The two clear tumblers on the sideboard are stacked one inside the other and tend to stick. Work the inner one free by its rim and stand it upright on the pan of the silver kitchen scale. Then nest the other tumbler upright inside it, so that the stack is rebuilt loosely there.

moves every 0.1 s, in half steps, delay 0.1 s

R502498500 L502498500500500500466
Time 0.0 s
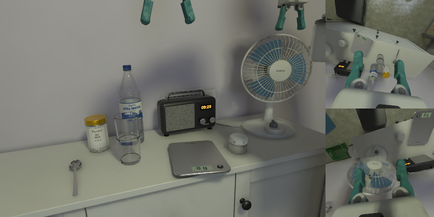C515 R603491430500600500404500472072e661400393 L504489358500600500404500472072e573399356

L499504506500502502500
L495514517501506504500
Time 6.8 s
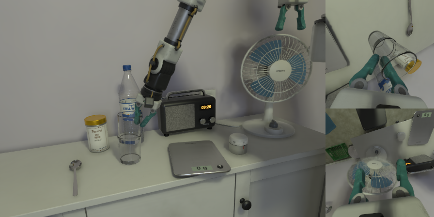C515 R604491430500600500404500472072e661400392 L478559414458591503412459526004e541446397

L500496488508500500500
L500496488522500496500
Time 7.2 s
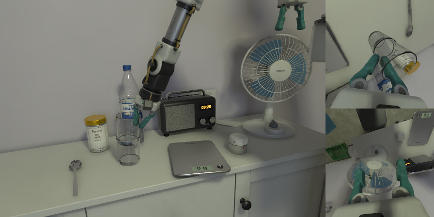C515 R603491430500600500404500472072e661400392 L477560411460591510412459522004e539446394

L503492506520500496500
L506494509506500499500
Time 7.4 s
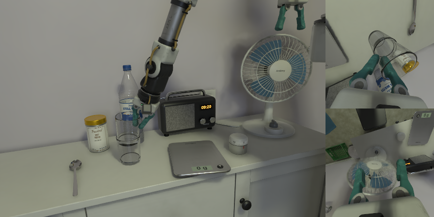C515 R603491430500600500404500472072e661400392 L477559411462591518411459518004e535445386

L506496511491500504500
L506496509479500508500
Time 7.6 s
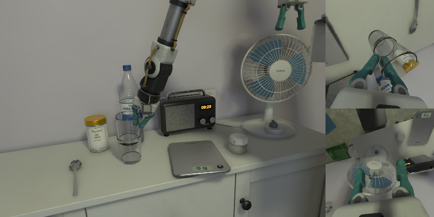C515 R603491430500600500404500472072e661400392 L478559412462591518411459518004e534444385

L505494505473500509500
L502492500473500509500
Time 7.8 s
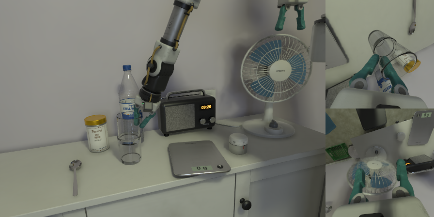C515 R603491430500600500404500472072e661400392 L478559414460591511412459522004e537445391

L500494492481500508500
L498496490493500503500
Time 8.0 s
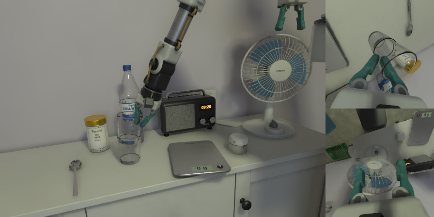C515 R603491430500600500404500472072e661400392 L478559413458591503413459526004e542447398

L500496488510500498500
L500496488522500496500
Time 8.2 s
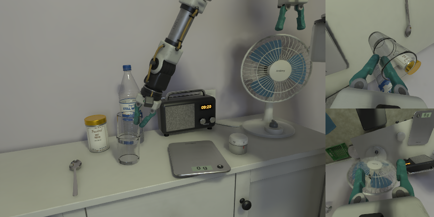C515 R603491430500600500404500472072e661400392 L478559413458591502413459526004e543447399

L500496492529500494500
L502494498527500495500
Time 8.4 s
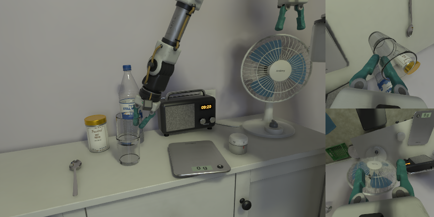C515 R603491430500600500404500472072e661400392 L477560412460591510412459522004e539446394

L503492506520500498500
L506494511508500500500
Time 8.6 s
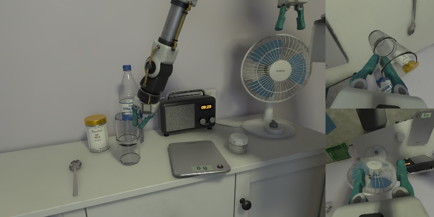C515 R603491430500600500404500472072e661400392 L477559411462591518411459519004e535445387

L506494511491500504500
L505494507479500506500
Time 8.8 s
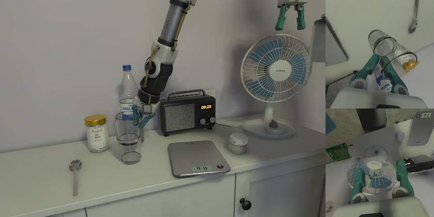C515 R603491430500600500404500472072e661400392 L478559413462590519411459518004e534444385

L505494503473500509500
L502494500473500509500
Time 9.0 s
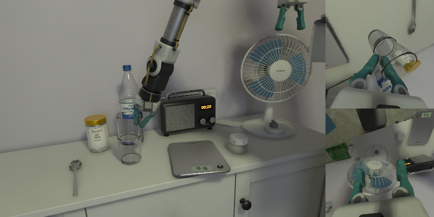C515 R603491430500600500404500472072e661400392 L478559414460591511412459522004e537445391

L501494494481500508500
L498494490493500503500
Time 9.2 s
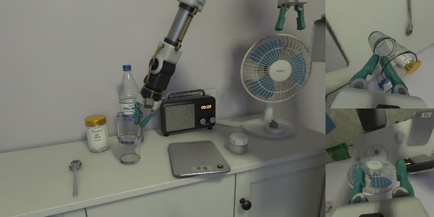C515 R604491430500600500404500472072e661400392 L478559414458591503413459526004e542447397

L500496488508500498500
L499496486522500496500
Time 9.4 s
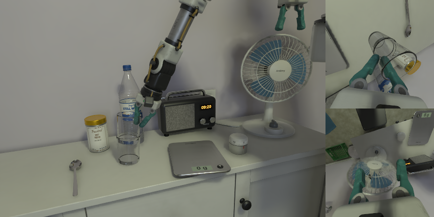C515 R603491430500600500404500472072e661400392 L478559413458591502413459526004e543447399

L502496491529500494500
L504494497529500494500
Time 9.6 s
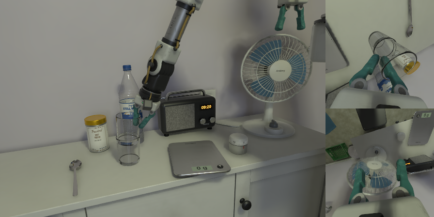C515 R603491430500600500404500472072e661400392 L477559411460591510412459522004e539446394

L503492506
L504492509
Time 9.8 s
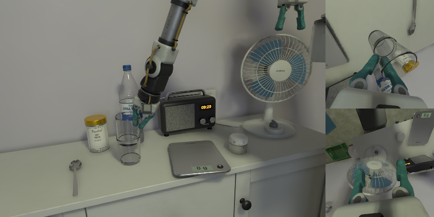C515 R603491430500600500404500472072e661400392 L477559411462591518411459519004e535444386

L506492511493500503500
L506494509479500508500
